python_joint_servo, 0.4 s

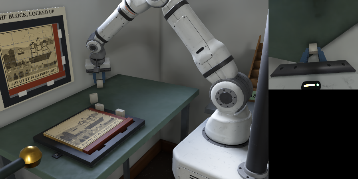R joints -5 34 94 -30 39 -111, 699 -15 40, 31 -29 -91, 68 73 0, 29. Torso joints 359. Base. Camera -201 803 461, 60 -71 -37, -78 -63 -4
arm.servo_j([-0.087, 0.595, 1.637, -0.529, 0.673, -1.930])
arm.gripper.move(0.029)
torso.move(0.359)
base.move(0.000, 0.000, 0.000)

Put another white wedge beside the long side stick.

arm.servo_j([-0.090, 0.543, 1.602, -0.473, 0.757, -1.979])
arm.gripper.move(0.020)
